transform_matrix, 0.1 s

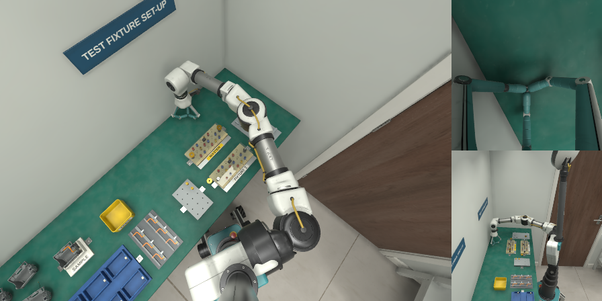R 747 -78 -21, 0 0 -100, -91 42 0, 5, tips 0 -8 167, 8 5 168, -8 5 168. Base. Camera 152 -28 939, 33 -15 -93, -42 -91 0
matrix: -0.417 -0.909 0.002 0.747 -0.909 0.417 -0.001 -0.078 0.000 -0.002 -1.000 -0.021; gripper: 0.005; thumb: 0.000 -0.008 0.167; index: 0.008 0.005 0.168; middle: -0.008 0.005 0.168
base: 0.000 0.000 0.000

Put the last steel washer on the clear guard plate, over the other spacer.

matrix: -0.417 -0.909 0.002 0.747 -0.909 0.417 -0.001 -0.078 0.000 -0.003 -1.000 -0.019; gripper: 0.000; thumb: 0.000 -0.004 0.165; index: 0.002 0.001 0.164; middle: -0.002 0.001 0.165
